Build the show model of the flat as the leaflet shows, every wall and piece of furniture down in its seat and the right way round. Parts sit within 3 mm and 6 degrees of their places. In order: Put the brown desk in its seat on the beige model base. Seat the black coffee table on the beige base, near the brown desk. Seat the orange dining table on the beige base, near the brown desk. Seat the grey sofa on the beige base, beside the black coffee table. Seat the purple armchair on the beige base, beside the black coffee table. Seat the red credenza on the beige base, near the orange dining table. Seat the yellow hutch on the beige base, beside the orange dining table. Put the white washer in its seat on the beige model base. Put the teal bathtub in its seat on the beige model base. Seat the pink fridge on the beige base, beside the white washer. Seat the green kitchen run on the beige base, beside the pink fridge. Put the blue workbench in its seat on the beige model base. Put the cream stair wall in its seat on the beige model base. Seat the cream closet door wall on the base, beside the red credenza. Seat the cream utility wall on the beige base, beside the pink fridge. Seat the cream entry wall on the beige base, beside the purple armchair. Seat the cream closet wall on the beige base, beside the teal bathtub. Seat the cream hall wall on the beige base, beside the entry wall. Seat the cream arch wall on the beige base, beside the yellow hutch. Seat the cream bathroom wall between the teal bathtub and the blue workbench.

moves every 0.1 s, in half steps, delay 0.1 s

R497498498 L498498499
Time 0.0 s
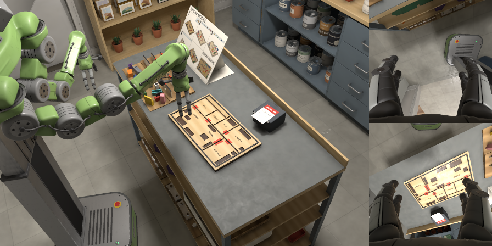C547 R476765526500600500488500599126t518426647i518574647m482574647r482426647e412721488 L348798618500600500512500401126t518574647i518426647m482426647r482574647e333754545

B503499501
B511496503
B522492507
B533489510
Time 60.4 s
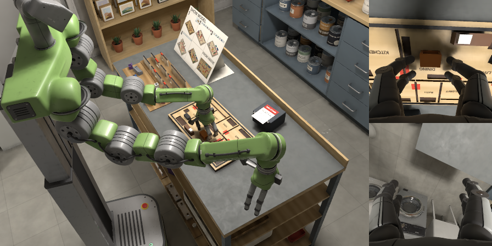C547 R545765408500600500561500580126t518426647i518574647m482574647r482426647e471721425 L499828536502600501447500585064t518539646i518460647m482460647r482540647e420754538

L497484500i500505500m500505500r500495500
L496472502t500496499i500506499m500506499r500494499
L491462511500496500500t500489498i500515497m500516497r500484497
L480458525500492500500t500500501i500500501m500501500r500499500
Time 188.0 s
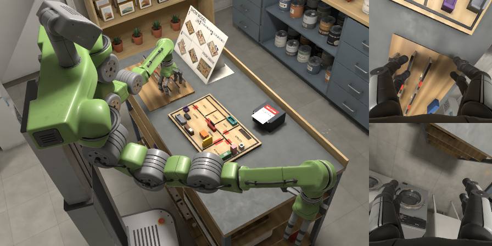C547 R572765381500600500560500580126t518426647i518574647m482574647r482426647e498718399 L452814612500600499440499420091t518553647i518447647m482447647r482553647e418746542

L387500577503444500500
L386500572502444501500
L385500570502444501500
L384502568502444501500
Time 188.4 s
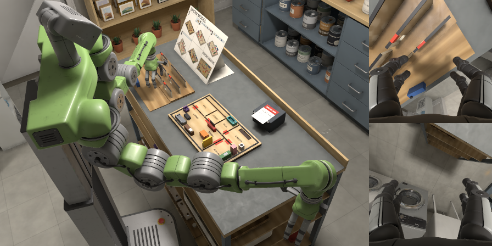C547 R572765381500600500560500580126t518426647i518574647m482574647r482426647e498718399 L429814628501600499478499403091t518553647i518447647m482447647r482553647e412744552

L388502564502448501500
L395504559502450501500
L408506553503456503500
L425506543503464503500
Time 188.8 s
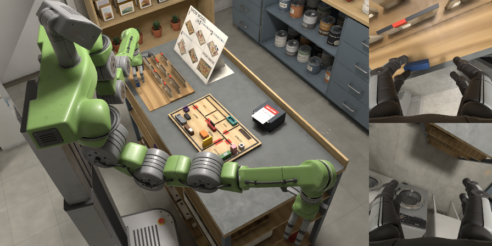C547 R571765381500600500560500580126t518426647i518574647m482574647r482426647e498718399 L406816641501600499515499401091t518553647i518447647m482447647r482553647e404741564

L445508532502474501500
L462510522502482501500
L478510510
L490506502502496501500
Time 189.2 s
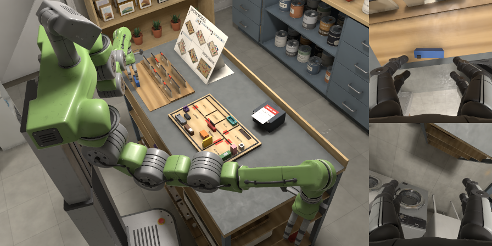C547 R571765381500600500560500580126t518426647i518574647m482574647r482426647e498718399 L396818647500600500532499405091t518553647i518447647m482447647r482553647e399739572

L497502500
hold
hold
hold
hold
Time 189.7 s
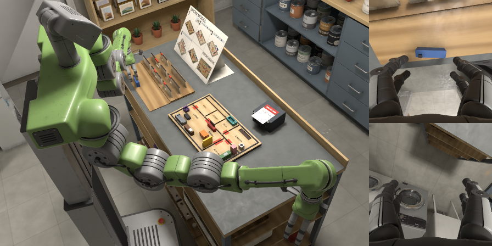C547 R571765381500600500560500580126t518426647i518574647m482574647r482426647e498718399 L395819648500600500533500406091t518553647i518447647m482447647r482553647e399739572

hold
hold
L500498494
hold
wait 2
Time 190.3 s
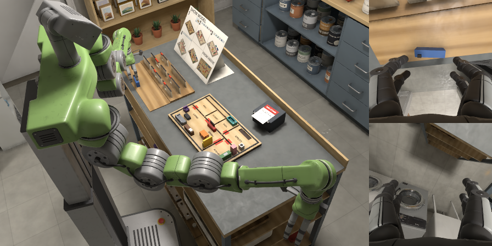C547 R572765381500600500560500580126t518426647i518574647m482574647r482426647e498718399 L395818647500600500533500406091t518553647i518447647m482447647r482553647e399739572

L498508499
Re502498501 L498520499e500516503
L498534499
L498542499
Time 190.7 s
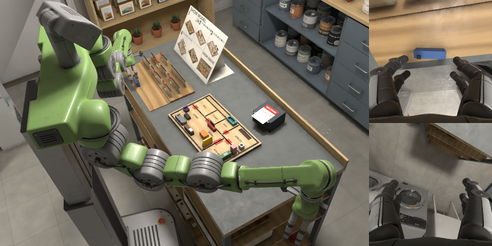C547 R571765381500600500560500580126t518426647i518574647m482574647r482426647e498718399 L395822647500600500533500406091t518553647i518447647m482447647r482553647e399741572

L498538499
L497530497
L498516499
L498508499
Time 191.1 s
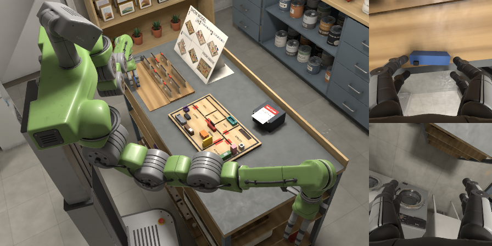C547 R571765381500600500560500580126t518426647i518574647m482574647r482426647e498718399 L395829647500600500533500406091t518553647i518447647m482447647r482553647e399744573

hold
hold
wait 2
Lt500491500i500509500m500501500r500499500
hold
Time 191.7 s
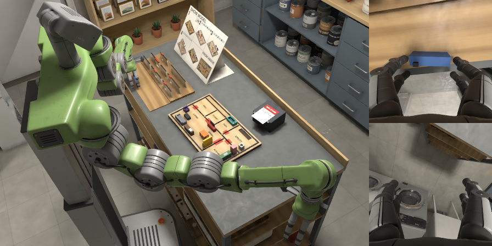C547 R572765381500600500560500580126t518426647i518574647m482574647r482426647e498718399 L395830647500600500533500406090t518553647i518447647m482447647r482553647e399744574

hold
Lt500496500i500504500
Lt500494500i500506500
Li500509500
Li500511500
Li500514499
Li500515499
